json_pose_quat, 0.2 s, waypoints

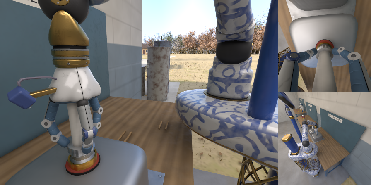R 181 518 177, 0 0 -100, 99 -13 0, 45, tips 0 -31 146, 27 15 146, -27 13 146. Base. Camera -91 616 349, 69 -67 -27, -70 -72 0
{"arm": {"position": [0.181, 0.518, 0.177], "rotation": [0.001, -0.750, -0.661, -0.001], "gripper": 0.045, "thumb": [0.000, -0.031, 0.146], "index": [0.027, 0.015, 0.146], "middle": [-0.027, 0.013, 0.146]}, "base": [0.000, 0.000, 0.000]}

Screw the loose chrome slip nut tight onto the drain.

{"arm": {"position": [0.181, 0.516, 0.175], "rotation": [-0.002, -0.890, -0.456, 0.003], "gripper": 0.030, "thumb": [0.000, -0.028, 0.145], "index": [0.020, 0.013, 0.144], "middle": [-0.023, 0.012, 0.145]}}
